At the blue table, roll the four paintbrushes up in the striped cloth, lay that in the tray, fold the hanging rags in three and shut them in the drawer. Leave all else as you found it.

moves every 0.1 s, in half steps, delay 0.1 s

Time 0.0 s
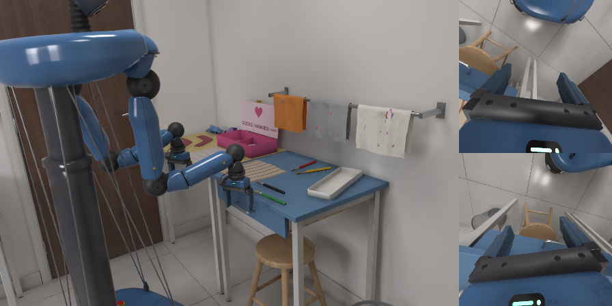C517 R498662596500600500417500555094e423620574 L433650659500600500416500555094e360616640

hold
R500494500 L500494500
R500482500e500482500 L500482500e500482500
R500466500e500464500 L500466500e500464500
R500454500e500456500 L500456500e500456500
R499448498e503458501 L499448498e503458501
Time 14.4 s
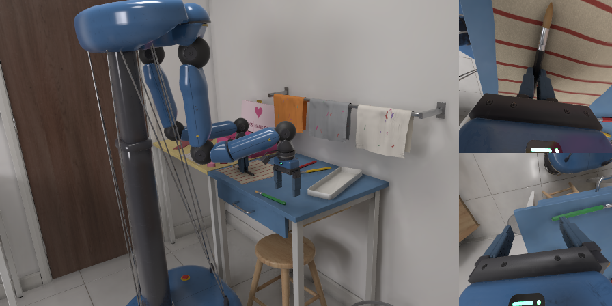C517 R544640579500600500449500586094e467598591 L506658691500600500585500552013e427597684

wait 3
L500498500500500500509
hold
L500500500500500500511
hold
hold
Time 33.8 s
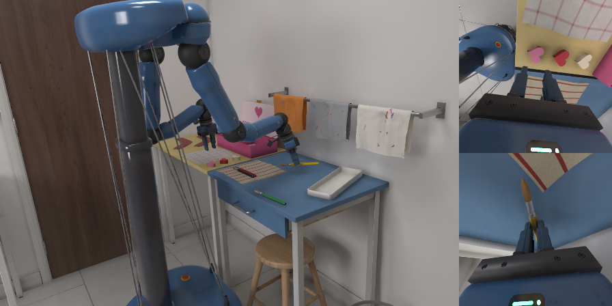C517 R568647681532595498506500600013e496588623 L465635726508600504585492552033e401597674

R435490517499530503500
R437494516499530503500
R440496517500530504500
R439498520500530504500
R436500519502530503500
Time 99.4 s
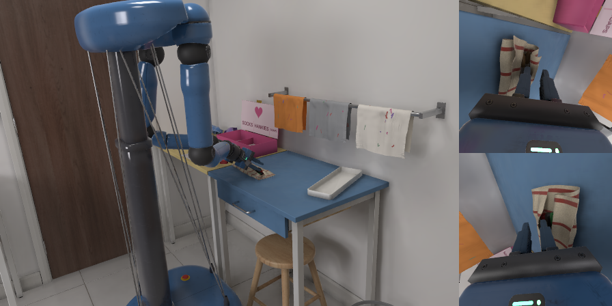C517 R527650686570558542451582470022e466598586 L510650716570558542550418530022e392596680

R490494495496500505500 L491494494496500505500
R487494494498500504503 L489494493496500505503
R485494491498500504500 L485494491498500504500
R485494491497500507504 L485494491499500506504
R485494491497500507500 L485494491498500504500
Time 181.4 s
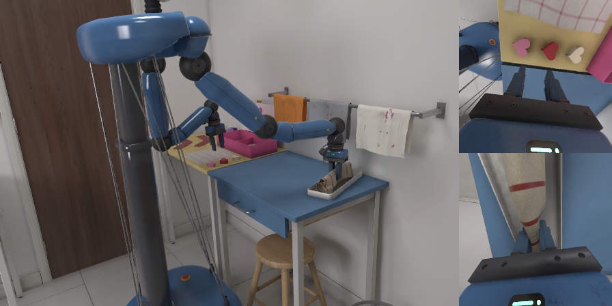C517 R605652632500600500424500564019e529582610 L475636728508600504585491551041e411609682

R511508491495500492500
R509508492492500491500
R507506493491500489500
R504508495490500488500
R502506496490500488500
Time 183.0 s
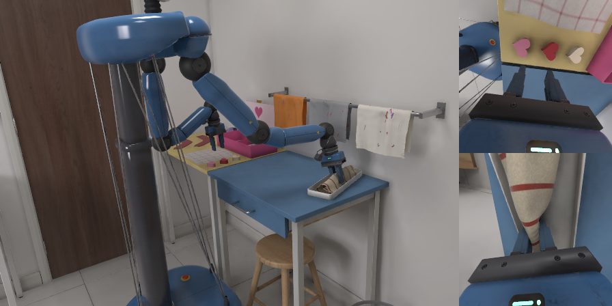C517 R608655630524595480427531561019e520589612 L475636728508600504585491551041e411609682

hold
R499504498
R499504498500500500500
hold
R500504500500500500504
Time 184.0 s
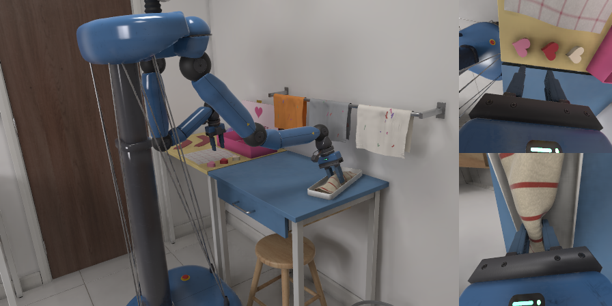C517 R607656630528593476429537559029e518590613 L475636728508600504585491551041e411609682

R498498501
R498498501
hold
hold
hold
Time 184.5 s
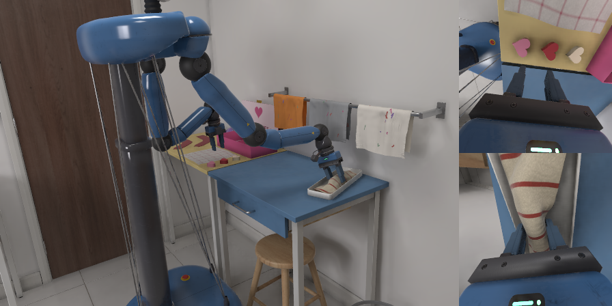C517 R607656630528593476429537559042e518590613 L475636728508600504585491551041e411609682

hold
hold
hold
hold
hold
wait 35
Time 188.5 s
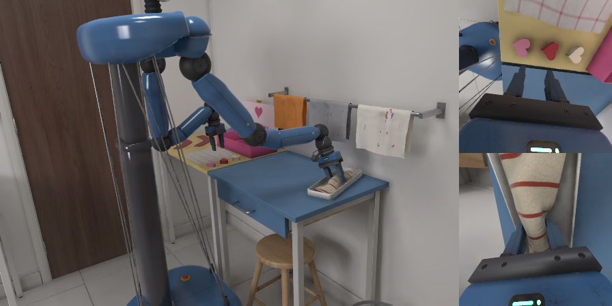C517 R607656630528593476429537559042e518590613 L475636728508600504585491551041e411609682

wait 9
R498494504
R496488505502500499503
R494486506
R492484505
R492480505
R490478506
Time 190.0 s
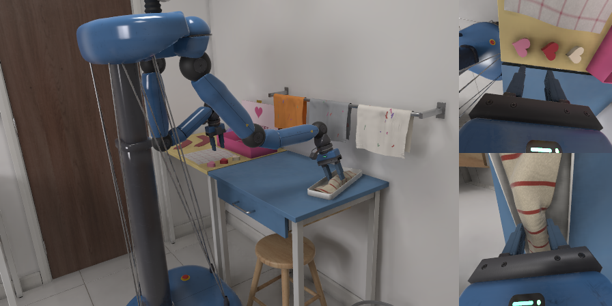C517 R606652632529593477429537560045e516592613 L475636728508600504585491551041e411609682

R489476509501500502500
R488472510500500504500
R486466511503500505500
R485464510505500508500
R484466505508500509500
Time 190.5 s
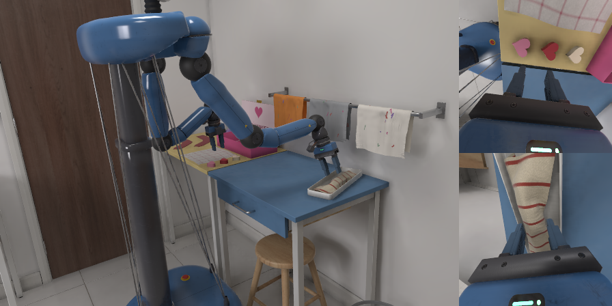C517 R602644635526594478428534560045e515592613 L475636728508600504585491551041e411609682

R485468502510500508500
R482474495511496507500
R481478488513492506500
R476480484516488506500
R469480482519482507500
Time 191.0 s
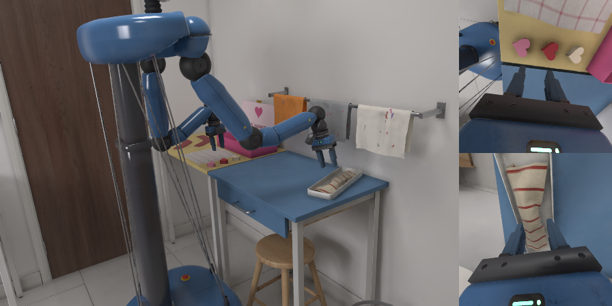C517 R597636634520598490423522560045e513595609 L475636728508600504585491551041e411609682

R464484478523476507500
R465488475522476505500
R478494483514486503500
hold
hold
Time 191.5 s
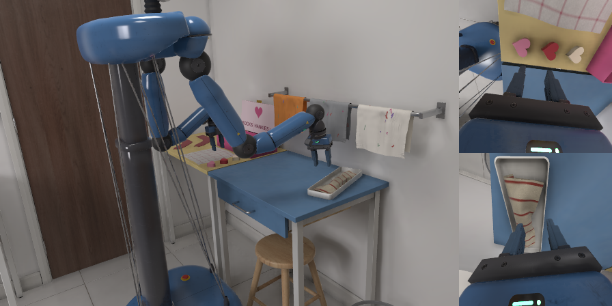C517 R590633628515598509413509549045e507599602 L475636728508600504585491551041e411609682

hold
B499500500
B493503500
R499498498 B482507500
B468512500
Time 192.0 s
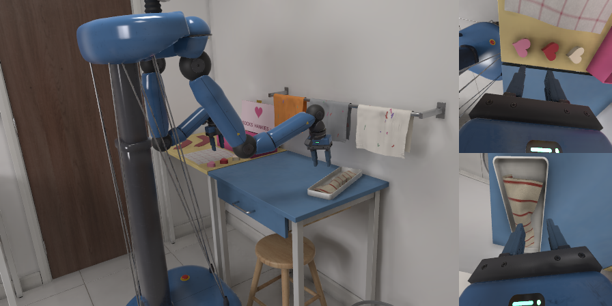C517 R589634628515599509413508549045e504599602 L474636728507600504585491551041e407609682

B457516500
B449519500
B445521500
B444521500
B447520500
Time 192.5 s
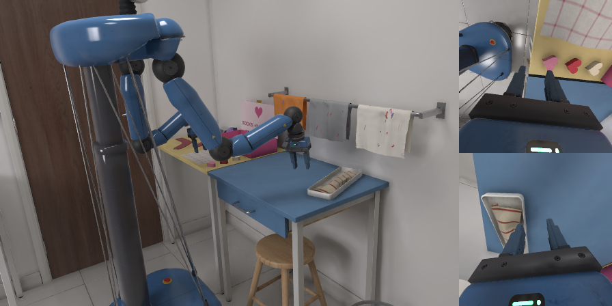C517 R560633623515598509413509549045e474599596 L445636722508600504585491551041e378609676

B454517500
B462514500
B473510500
B485506500
hold
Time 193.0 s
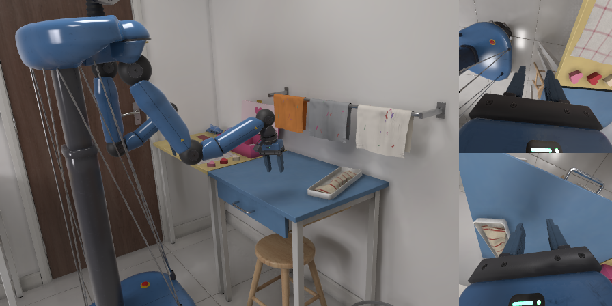C517 R536632618516598509413509549045e454599592 L422635718508600504585490551041e358609672

hold
hold
hold
hold
hold
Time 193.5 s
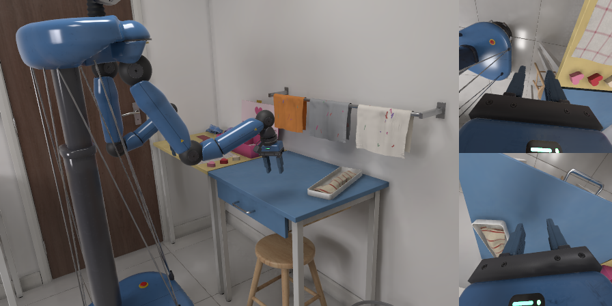C517 R538634619515598509413509549045e455599592 L423636718508600504585491551041e358609673

hold
hold
hold
hold
R483510503498488497500
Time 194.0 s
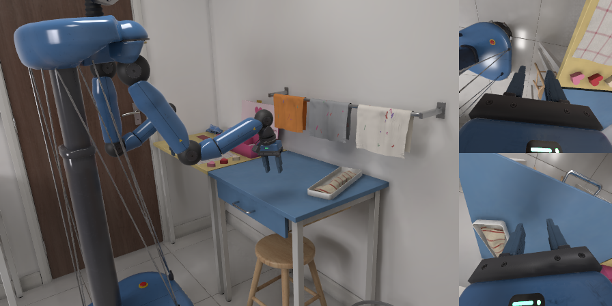C517 R537633619515598509413509549045e455599592 L423636718508600504585491551041e358609672

R465522508496478493497
R459526510496474493500
R461524510496474493500
R461526510497474492496
R461528510497474492496
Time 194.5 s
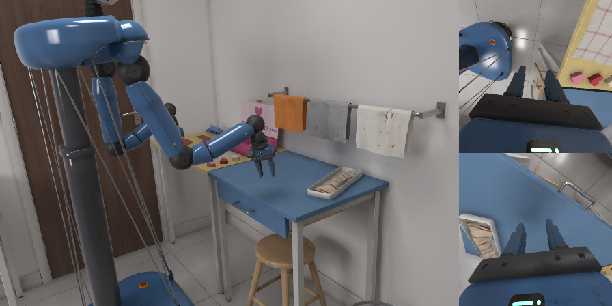C517 R528639621519598509406516529040e442604590 L422636718508600504585491551041e358609672

R461528510496474493500
R461526510496474493500
R463524509496474493500
R463526509496474493497
R461528510496474493500
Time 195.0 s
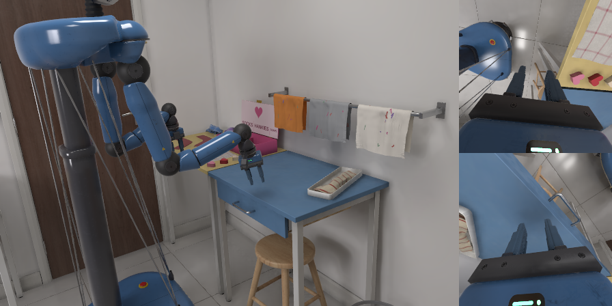C517 R517647623523597511403523503035e430607587 L422636718508600504585491551041e358609673

R461528510496474493500
R463526509496474493500
R461526510498474494496
R460526508498474494500
R460526508496474493500
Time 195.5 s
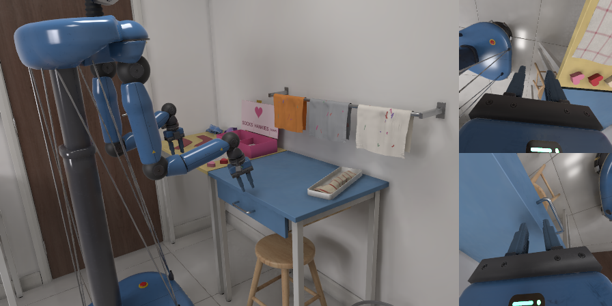C517 R507655626526596514407529478031e419608583 L423636718508600504585491551041e358609673

R461526510496474493500
R463526509496476493497
R463526509496476493500
R465524508497476492500
R478514507500484496500
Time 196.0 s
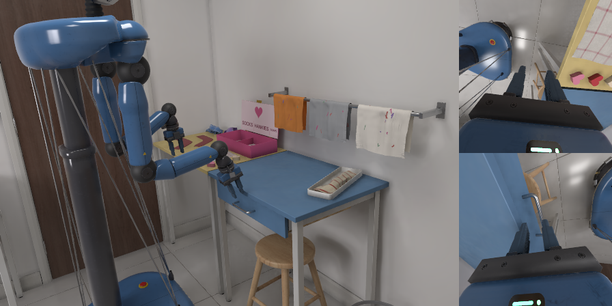C517 R497661628529594516416533457028e411608579 L423636718508600504585491551041e358609673

R492504503
hold
hold
R508520505
R514538508
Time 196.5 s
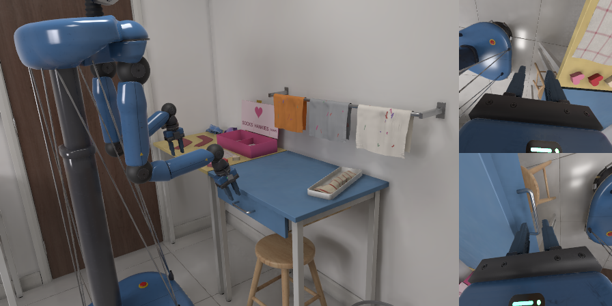C517 R494664629529594518420534451028e409608577 L423636718508600504585491551041e358609672

R517540508
R515538509500502500500
R511534507
R511530507
R510528505
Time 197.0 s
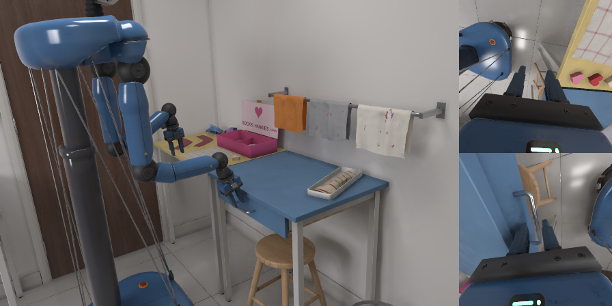C517 R498674631529594518419534452028e413609580 L423636718508600504585491551041e358609672

R508526505
R508522505
R505518504
R504510502
hold
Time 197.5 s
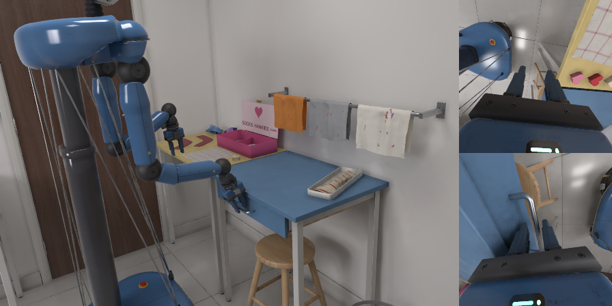C517 R500681632529594518419534452028e416609582 L423636718508600504585491551041e358609672

hold
hold
hold
R500500500500500500472
hold
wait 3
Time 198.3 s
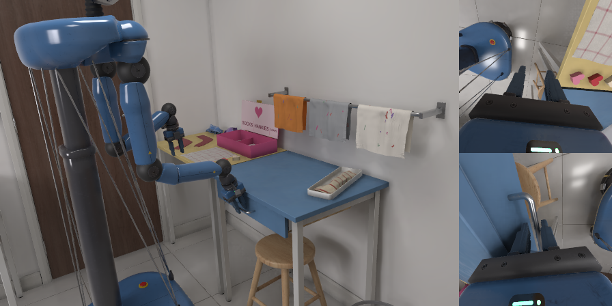C517 R500682632529594517419534452011e416609582 L423636718508600504585491551041e358609673

hold
R504496502
R504496502500502500500
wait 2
R500496500502502499500
R497496499
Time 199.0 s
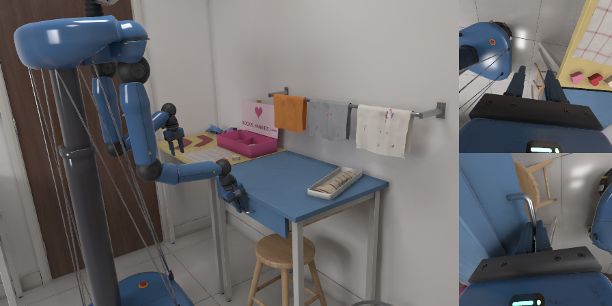C517 R500682632529594517420533450010e416609582 L423636718508600504585491551041e358609672

R493496497
R490496495502504499500
R482496490
R474496486
R464496480
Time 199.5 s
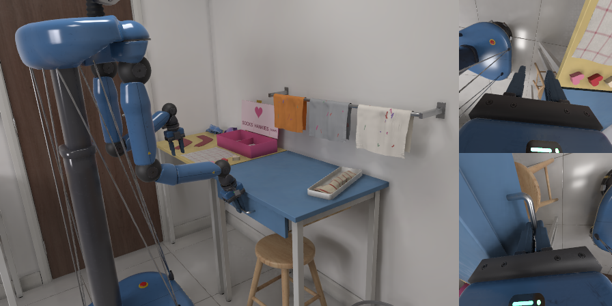C517 R500682632530593518420536451010e414609581 L423636718508600504585491552041e358609673

R459496476
R452496473
R450496473
R447496469
R445496469
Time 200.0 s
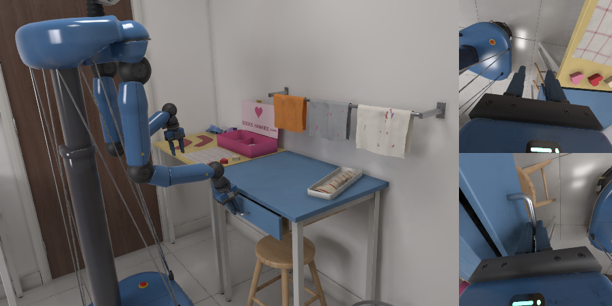C517 R493682628531593518421536451010e408608577 L423636718508600504585491551041e358609673

R444496467
R442496468
R442496468
R441496466
R441496466
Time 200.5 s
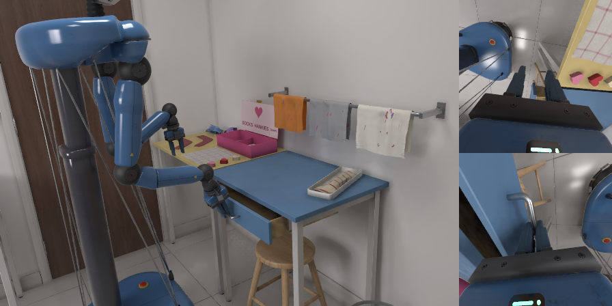C517 R481682621531593518421536451010e395606569 L423636718508600504585491551041e358609672

R444496467
R446496470
R449496471
R450496473
R452496473
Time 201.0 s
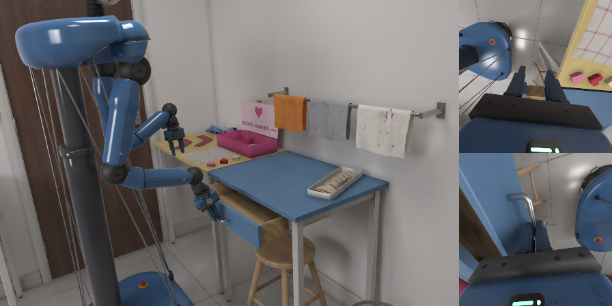C517 R471682614531593518421536451010e386602564 L423636718508600504585491551041e358609672

R457496477
R463496479
R467496481
R469496484
R472496485
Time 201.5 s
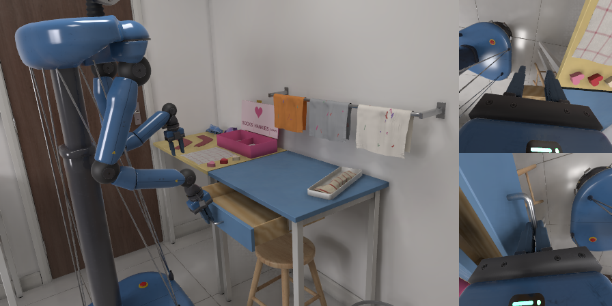C517 R466682611531593518421536451010e382600561 L423636718508600504585491551041e358609673

R474496486
hold
hold
hold
R479498490
R475498487
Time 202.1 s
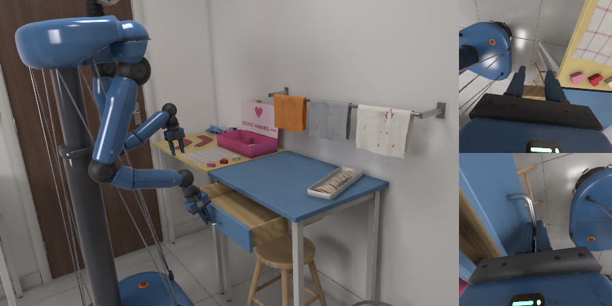C517 R464682610531593518421536451010e381599560 L423636718508600504585491551041e358609673

R472498485499502506500
R472498485
R472498485
R472498485498504508500
R472498485
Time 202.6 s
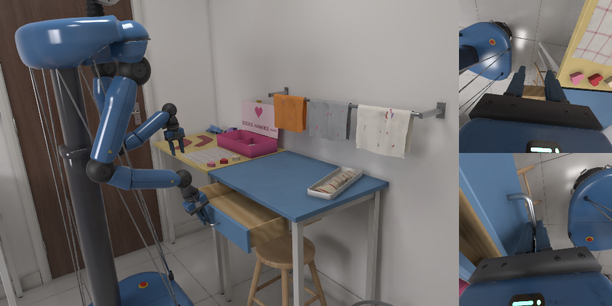C517 R462682609531593518421536451010e379598560 L423636718508600504585491551041e358609673

R472498485
R469498484499502506500
R469498484498502508500
R472498485
R472498485
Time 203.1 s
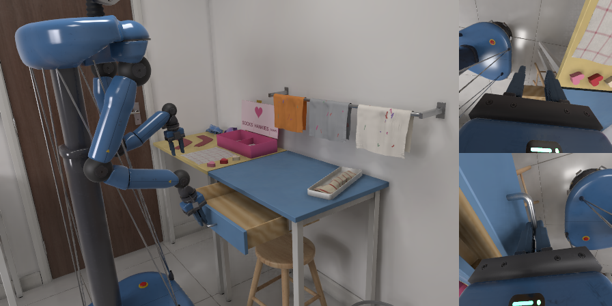C517 R459682607528594517420533450010e377597559 L423636718508600504585491551041e358609672

R472498485499504506500
R472498485497504507500
R472498485498504508500
R470498486
R470498486
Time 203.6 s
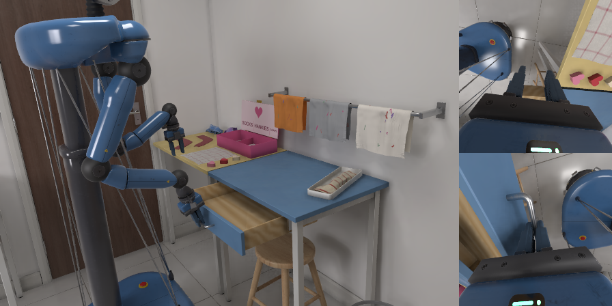C517 R456682605527595516419531450010e376596558 L423636718508600504585491551041e358609673

R469498484498504508500
R469498484
R472498485
R472498485
R470498486498504508500
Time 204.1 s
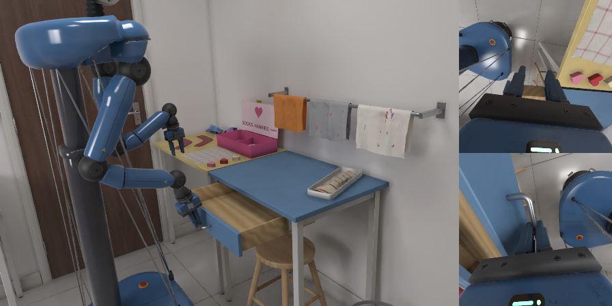C517 R453682603526595515419530450010e374595557 L423636718508600504585491551041e358609673

R470498486
R470498486
R470498486498504508500
R470498486
R470498486
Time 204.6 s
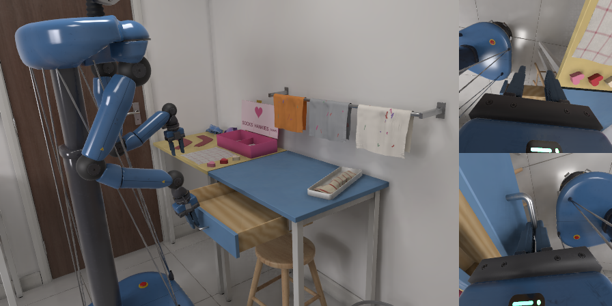C517 R450682602523596514418527450010e372594556 L423636718508600504585491551041e358609672

R470498486
R470498486498504508500
R470498486
R470498486498504508500
R469498484
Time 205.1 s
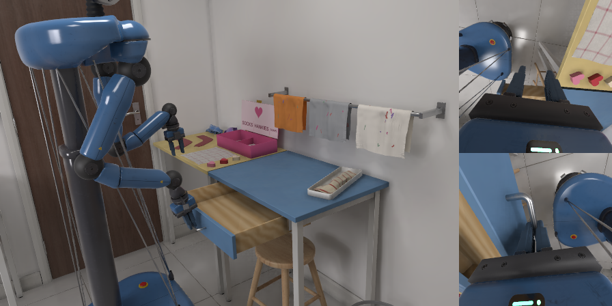C517 R448682600522597513418526449010e371593555 L423636718508600504585491551041e358609672

R469498484
R470498486498504508500
R470498486
R470498486
R470498486498504508500
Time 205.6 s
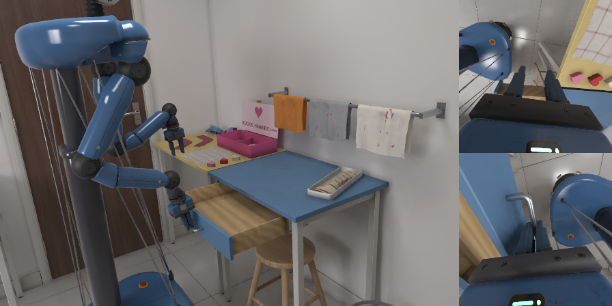C517 R445682598521597512417524449010e369591554 L423636718508600504585491551041e358609673

R470498486
R470498486
R469498484498504508500
R470498486
R470498486
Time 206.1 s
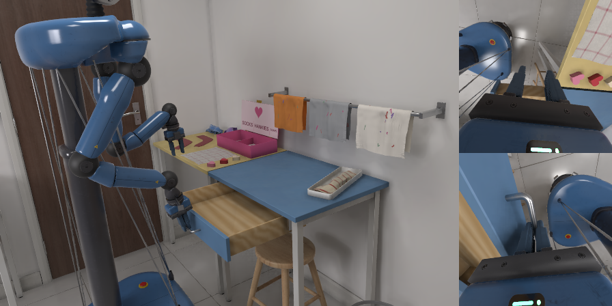C517 R442682597519598511417522449010e368591554 L423636718508600504585491551041e358609673

R470498486498504508500
R469498484
R469498484
R467498485498504508500
R470498486
